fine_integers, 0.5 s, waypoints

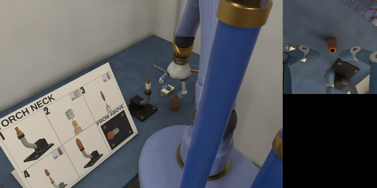R 386 -119 946, 1 0 -100, -35 94 0, 40, tips 0 -28 133, 24 14 133, -24 14 132. Base. Camera -265 391 1619, 67 -36 -65, -46 -89 2
38638,-11936,94556,-5513,30877,-47,4021,0,-2840,13313,2421,1370,13252,-2442,1392,13245,0,0,0

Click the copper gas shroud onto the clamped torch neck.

37783,-11759,86106,-5541,30976,54,4018,0,-2834,13313,2437,1349,13259,-2424,1395,13251,3,-4,0
